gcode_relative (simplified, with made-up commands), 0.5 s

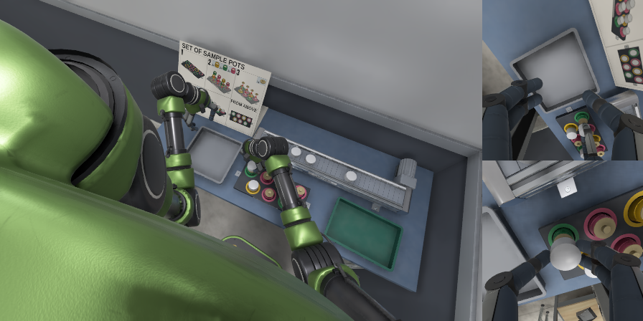R 427 205 83, 0 0 -100, -17 -99 0, 31, tips 0 -22 144, 12 25 146, -12 27 146. L 426 431 202, -1 0 -100, 91 -42 0, 53, tips 0 35 145, 12 -34 147, -12 -35 146. Base. Camera 84 35 928, 36 23 -91, 55 -84 0

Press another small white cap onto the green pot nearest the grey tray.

T1 G91 G1 X1.1 Y1.3 Z-29.2 A-1.9 B0.1 C0.0 S16.3
T2 G91 G1 X0.0 Y0.0 Z0.0 A0.0 B0.0 C0.0 S53.2
